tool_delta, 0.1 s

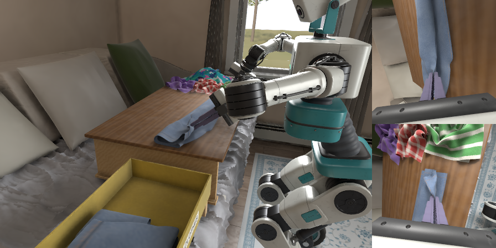R 217 386 1299, -46 87 16, 83 49 -28, 4. L 42 389 915, -74 63 25, 58 78 -23, 4. Base. Camera 1184, 1 39 92, 100 -2 0

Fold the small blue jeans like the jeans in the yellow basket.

R500500500499500500499 L500500500500500500497 B500500500
